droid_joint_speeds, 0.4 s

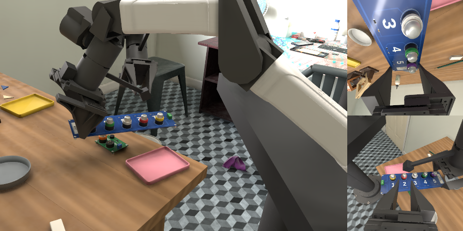R joints 10 33 96 45 39 90, 431 -69 927, -8 77 -63, 98 18 10, 30. L joints 33 61 37 58 112 51, 560 14 874, 51 11 -85, -36 93 -10, 69. Camera 427 623 1212, -10 -89 -45, -99 7 8

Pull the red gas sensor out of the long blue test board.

[0.21, 0.15, -0.01, -0.22, 0.08, 0.23, 0.60, 0.00, 0.00, 0.00, 0.00, 0.00, 0.00, 0.21]
